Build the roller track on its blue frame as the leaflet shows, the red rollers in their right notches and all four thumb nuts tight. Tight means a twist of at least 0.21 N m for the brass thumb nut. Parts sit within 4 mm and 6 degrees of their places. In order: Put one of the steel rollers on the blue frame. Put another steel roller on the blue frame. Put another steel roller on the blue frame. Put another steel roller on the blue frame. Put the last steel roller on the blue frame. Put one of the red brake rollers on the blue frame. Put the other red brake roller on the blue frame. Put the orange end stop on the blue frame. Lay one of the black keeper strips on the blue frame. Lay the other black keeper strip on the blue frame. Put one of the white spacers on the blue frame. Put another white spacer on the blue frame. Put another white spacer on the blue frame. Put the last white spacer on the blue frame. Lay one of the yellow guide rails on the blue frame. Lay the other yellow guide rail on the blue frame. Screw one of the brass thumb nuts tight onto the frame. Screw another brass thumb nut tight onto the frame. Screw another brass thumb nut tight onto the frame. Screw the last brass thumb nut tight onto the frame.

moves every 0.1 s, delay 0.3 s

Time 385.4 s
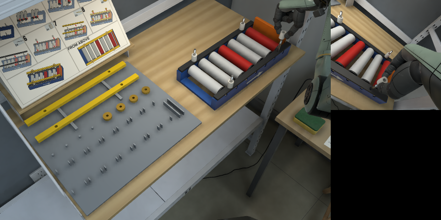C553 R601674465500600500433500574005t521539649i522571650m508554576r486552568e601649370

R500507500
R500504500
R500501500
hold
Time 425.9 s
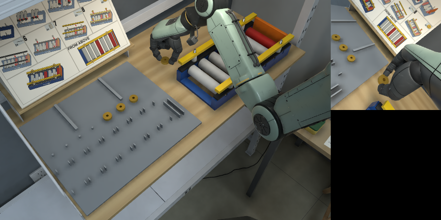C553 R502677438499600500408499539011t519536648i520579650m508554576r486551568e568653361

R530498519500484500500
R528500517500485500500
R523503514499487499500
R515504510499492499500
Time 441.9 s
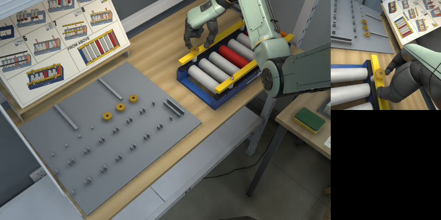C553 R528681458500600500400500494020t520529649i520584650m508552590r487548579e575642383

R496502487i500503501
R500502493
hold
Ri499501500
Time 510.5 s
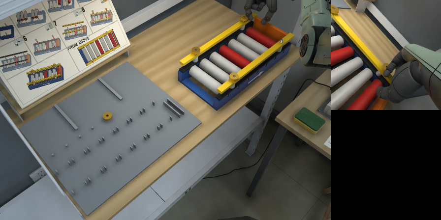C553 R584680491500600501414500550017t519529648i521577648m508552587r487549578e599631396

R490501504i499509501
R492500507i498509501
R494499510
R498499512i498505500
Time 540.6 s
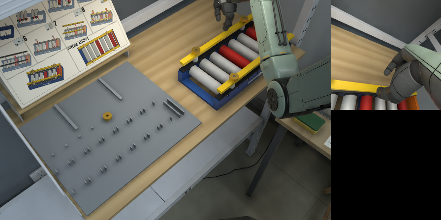C553 R547672475500600501466499594021t519528648i520584650m508552590r487549579e578649372

R457504466500497501500
R457504466500497500500
R457506466499496500500
R457507466499496501500
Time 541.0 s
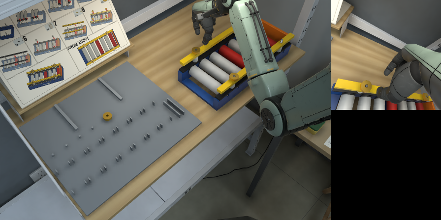C553 R528674459500600500461500592021t519528648i520584650m508552590r487549579e573653362

R458510467500496501500
R459512467500496500500
R459513466499496500500
R458513467499496501500
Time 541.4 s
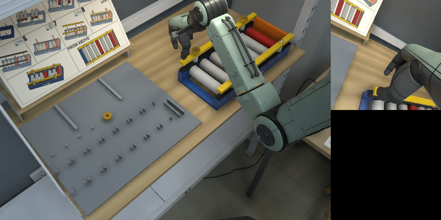C553 R509677444500600500456500590021t519528648i520584650m508552590r487549579e569655354

R458513467500496501500
R459513467500496500500
R459513467500496500500
R458513467500496501500
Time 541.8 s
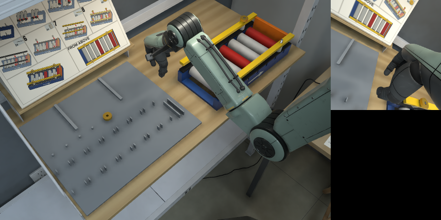C553 R491682429500600500451500587021t519528648i520584650m508552590r487549579e566656348

R458513466499497501500
R460512467499497501500
R461512469500496501500
R465511472500496501500
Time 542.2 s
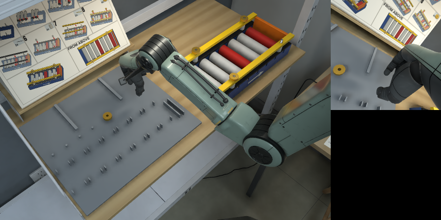C553 R472688414501600501446500584021t519528648i520584650m508552590r487549579e561655344

R472508477
R481505485500498501500
R491503493
hold
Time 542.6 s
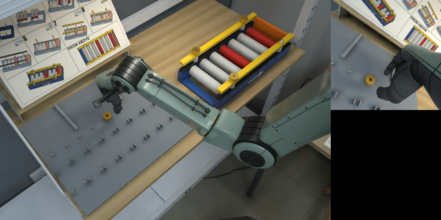C553 R456693401500600500442500582021t519528648i520584650m508552590r487549579e554654342

R501499500
hold
R500502500
R500507501
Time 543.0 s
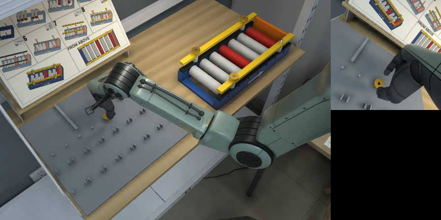C553 R452694398500600500441500581021t519528648i520584650m508552590r487549579e551653341

R500511501
R501514502499501500500
R501514502
R500512501500500500500
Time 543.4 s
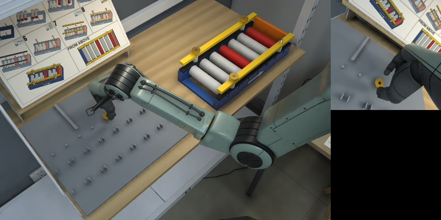C553 R452696398500600500441500581021t519528648i520584650m508552590r487549579e551653341

R500508500
R500504500
hold
hold
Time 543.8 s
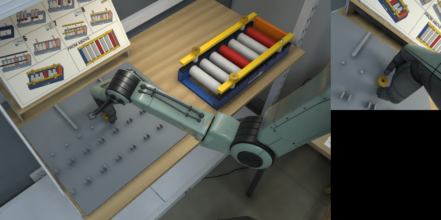C553 R452702399500600499442500581021t519528648i520584650m508552590r487549579e552653341

Ri500499500
Rt500503500i500496500
Ri500495500
Rt500503500i500495500
Rt500503500i501495500
Ri501495500
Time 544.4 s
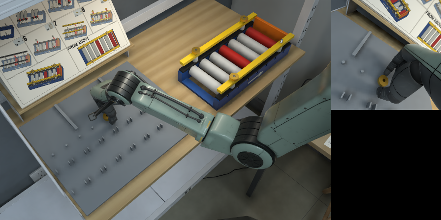C553 R452703399500600500442500581020t519529648i520583650m508552590r487549579e552653341

Rt500503501i500499500
Rt500501500i500497499
Rt501505499i501493498m500500497r500500498
Rt501509497i502489497m500499496r500500496
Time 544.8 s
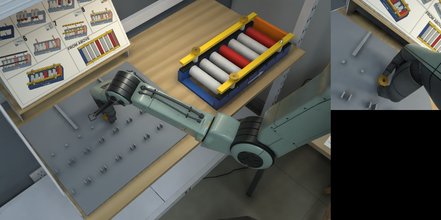C553 R452703399500600500442500581014t520532648i521578650m508552590r487549579e552653341

R500499500i501491498
R501491500t501510498i501490498m500500496r500500497
R502480501500499500500t501508498i501492498m500500496r500500497
R510474505500497500500t501505499i501495499m500500496r500500497
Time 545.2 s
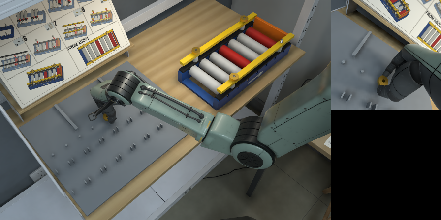C553 R452703399500600500442500581012t520533649i521576650m508552587r487549577e552653341

R522473510500495500500t501504499i500497499m500500496r500501497
R535479515500494500500t501506499i500495499m500501497
R544485519500493500500t501507499r500501498
R548489521499493499500t501508499i501493498m500501498r500501498
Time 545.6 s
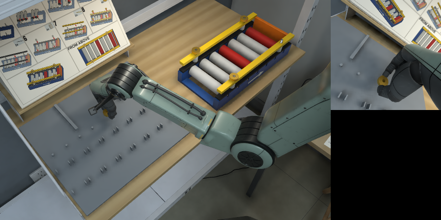C553 R454695400500600500440500580012t519533648i521576650m508552582r487549573e553653342

R549490521499493499500i501491498m500501498r500501498
R549490521500492500500t501509498i501490497m500501497r500501498
R548490521500492500500t501510497
R548490522500493499500r500501499
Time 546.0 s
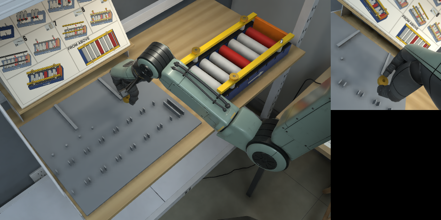C553 R472688407500600500432500573013t519533648i521577650m508553579r487550570e563657341

R549490522500493499500
R548490521500493499500
R548490521500493499500
R549492522499493499500
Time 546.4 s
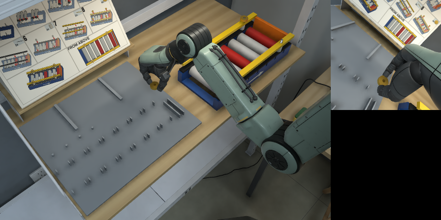C553 R494683417499600500424500565013t519533648i521576650m508554576r487551568e573658341

R549494522499493499500
R549495522500493499500
R549496522500493499500
R549497522499493499500
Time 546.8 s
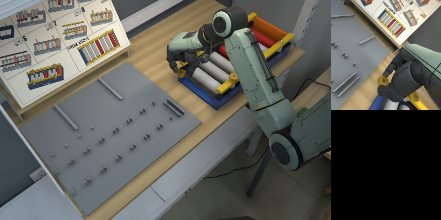C553 R515679426499600500417500556013t519533648i521576650m508554576r487552568e578658343

R549498522499493499500
R549497523500493499500
R549497522500493499500
R549497521500493499500t502510498r500500499
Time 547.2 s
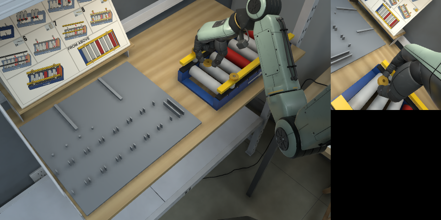C553 R537677435499600500411500546013t519533648i521576650m508554576r487552568e582657350

R549497522500493499500
R549497522499493499500
R549497522499493499500
R549496522500493499500
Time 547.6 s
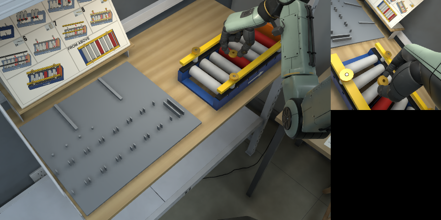C553 R559676445499600500407499536013t519533648i521576650m508554576r487552568e587654361

R549496521500493499500
R546498520500493499500
R543499519500493499500
R535501515500495499500
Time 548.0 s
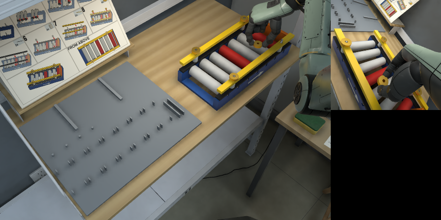C553 R580675455500600499403500525013t519533648i521576650m508554576r487552567e596648374

R526503511500497499500
R515503506501498499500
hold
Rt503508498i501493498
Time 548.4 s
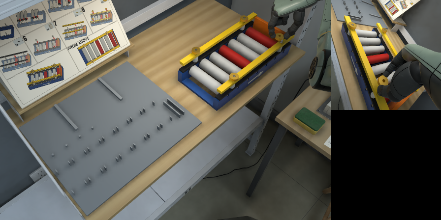C553 R599675463500600499401500515013t519533648i521576650m508554576r487552567e605639385

Rt502505499i500496499
Rt502504499i500497499m500500501r500499502
Rm500500503r500499503
R500501501r500499503
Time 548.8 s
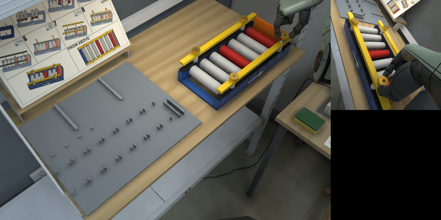C553 R603676465500600500401500514013t520533648i521576650m508554576r487552567e607637387

R498505502500500501500m500499503r500499502
R498509503500500502500
R499510502
R500508500
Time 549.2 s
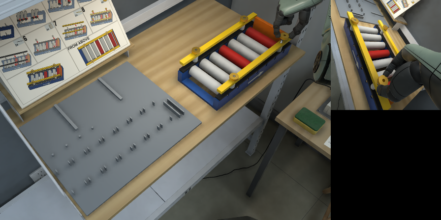C553 R603676465500600500401500514013t521533648i521577650m508554578r487551570e607637387

R500505499
Rt499504500r500500501
Rt499505499i500495499
Rt500506499i501494499m500501500r500501500
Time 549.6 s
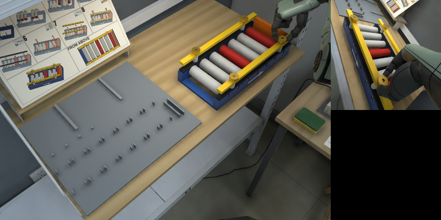C553 R602680466499600500401499514013t521533648i521577650m508552580r487550571e607637387

R501501499t500504499i500496499r500500499
R505500498500500499500t500501500i500499500m500499500
R509500499t500499500i500501500m500499500r500499500
R513500505t500498500
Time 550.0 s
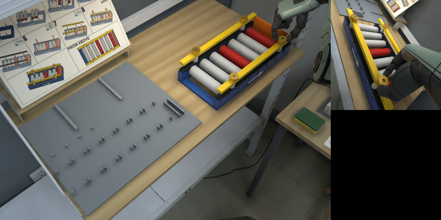C553 R602680466499600500401499514012t520533648i521577650m508553580r487550571e607637387

R515500509t500497500i500497499
R516500510500500499500t500497500i500495499
R515501507t501497500i501494498
R513500501i501493498
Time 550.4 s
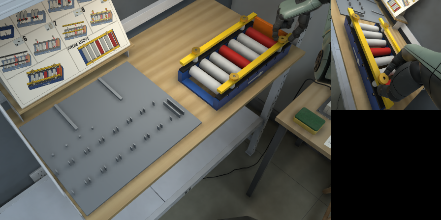C553 R605680466499600500401499513016t520533648i520585651m508552580r487549571e608636387

R511499496t500499500i501493498
R508499491
R506500488i501495499
R502500486
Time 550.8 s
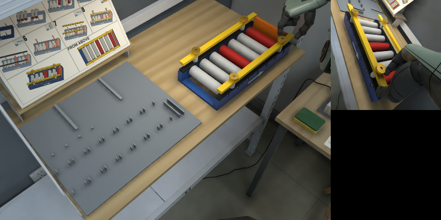C553 R611680469500600500401500514019t521530648i520583650m508552580r487549571e611633391

R499501485i500500501
R495501484i499503501
R492501486i499505501
R490501490i499506501
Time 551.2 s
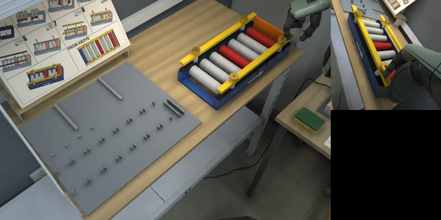C553 R614680465500600500401500514015t520530648i521576648m508552580r487549571e612635388

R489501495i499507502
R488501499i499508502
R489500504i499508501
R492500509i499506501
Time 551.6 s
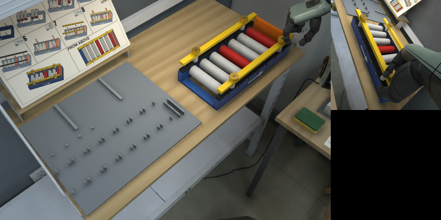C553 R611680460500600500401500514015t520530648i521576648m508552580r487549571e610639383

R495500513i498506501
R498499517
R503500519
R507500517i499496499
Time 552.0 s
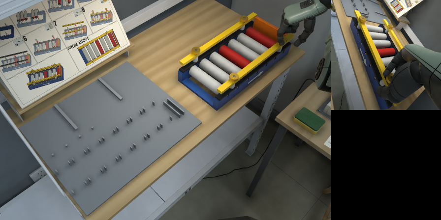C553 R607680460500600499401500513018t520530648i521581650m508552580r487549571e608640383

R510500513i500493499
R512499508i500491498
R512499503i500490498
R511499499i501489498
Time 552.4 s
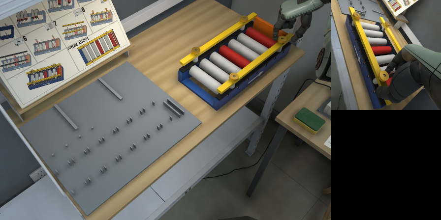C553 R606680467500600499401500513022t520530648i519590651m508552580r487549571e609636388

R510500495i501490498
R508500490i500492499
R505500486
R501500484
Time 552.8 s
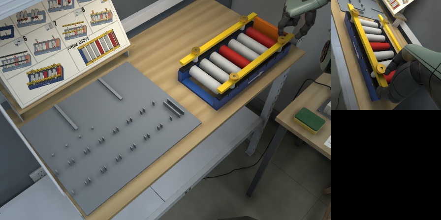C553 R611680469500600500401500514020t520529648i520584650m508552580r487549571e612633391

R497501484i499501500
R493501486i499503500
R491501489i498505501
R490501493i498506501
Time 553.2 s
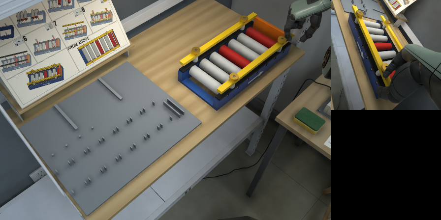C553 R614680464500600500401500514015t520529648i521575649m508552580r487549571e612636387

R490501496i498507501
R489500501i498508501
R490500507i498508501
R493500512
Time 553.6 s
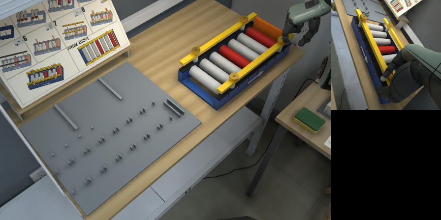C553 R610680459500600500401500514015t520530648i521576649m508552580r487549571e610640382

R497500515i498507501
R501500519i497506501
R505501519
R509500516i499495500
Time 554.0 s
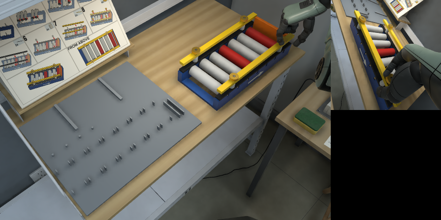C553 R606680460500600499401500513018t520530648i521580649m508552580r487549571e608640383

R511499511i500492500
R512499506i500490499
R511500501i500491499
R510500497i500490498
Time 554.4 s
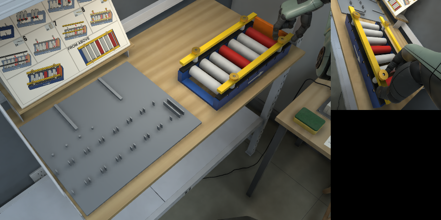C553 R607681467500600499401500513023t520530648i519591651m508552580r487549571e609635389

R509500493i500491498
R507500488i500493498
R504500484i500495499
R499500483i499499500
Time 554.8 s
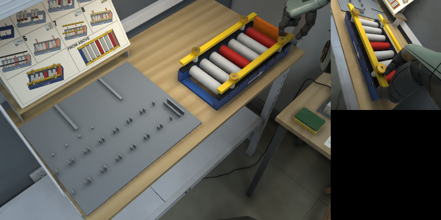C553 R611681469500600500401500514019t520529648i520584651m508552580r487549571e612633390

R495501485i498502500
R492501487i498505501
R491501491i498505501
R490501495i498507501
